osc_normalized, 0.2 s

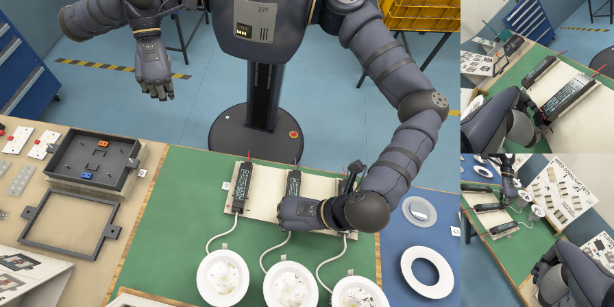R 430 -120 204, 0 0 -100, 88 48 0, 0, tips 21 44 80, 17 48 124, 6 44 74, -10 40 66, -22 39 60. L 577 246 36, 0 0 -100, 0 100 0, 13, tips 15 -27 124, 15 -66 125, 7 -44 70, -10 -40 63, -21 -39 56. Camera 805 194 698, -46 -20 -86, -34 94 -4

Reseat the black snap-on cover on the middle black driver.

[0.000, 0.000, 0.000, 0.000, 0.000, 0.000, 1.00, 0.000, 0.000, 0.000, 0.000, 0.000, 0.000, 0.000, 0.000, 0.000, 0.000, 0.000, 0.000, 0.000, 0.000, 0.000, -0.004, -0.004, 0.064, 0.000, 0.000, 0.021, 1.00, 0.005, -0.006, 0.000, 0.000, 0.000, 0.000, 0.000, 0.000, -0.006, 0.000, 0.000, -0.006, 0.000, -0.003, -0.006]
